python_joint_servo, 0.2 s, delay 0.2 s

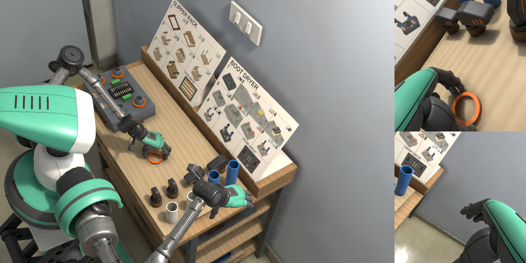R joints 57 105 -21 115 100 -74 20, 431 -412 1104, 0 0 -100, 100 0 0, 96, tips 15 -12 123, 21 106 124, 4 106 125, -13 107 122, -28 104 102. L joints 106 49 -120 126 40 -47 70, 442 72 795, 0 -1 -100, -86 50 0, 61, tips 15 -9 124, 24 -85 125, 6 -86 125, -10 -40 66, -21 -39 60. Torso joints 202. Base. Camera -104 -943 2378, 38 51 -77, 84 -54 5
right.servo_j([0.994, 1.841, -0.365, 2.010, 1.740, -1.297, 0.343])
right.gripper.move(0.096)
right.move_thumb(0.015, -0.012, 0.123)
right.move_index(0.021, 0.106, 0.124)
right.move_middle(0.004, 0.106, 0.125)
right.move_ring(-0.013, 0.107, 0.122)
right.move_little(-0.028, 0.104, 0.102)
left.servo_j([1.849, 0.862, -2.094, 2.202, 0.694, -0.820, 1.214])
left.gripper.move(0.061)
left.move_thumb(0.015, -0.009, 0.124)
left.move_index(0.024, -0.085, 0.125)
left.move_middle(0.006, -0.086, 0.125)
left.move_ring(-0.010, -0.040, 0.066)
left.move_little(-0.021, -0.039, 0.060)
torso.move(0.202)
base.move(0.000, 0.000, 0.000)

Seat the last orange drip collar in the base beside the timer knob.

right.servo_j([0.993, 1.840, -0.363, 2.010, 1.739, -1.298, 0.343])
left.servo_j([1.832, 0.860, -2.096, 2.194, 0.673, -0.815, 1.222])
left.gripper.move(0.038)
left.move_thumb(0.015, -0.013, 0.124)
left.move_index(0.023, -0.080, 0.125)
left.move_middle(0.006, -0.078, 0.125)
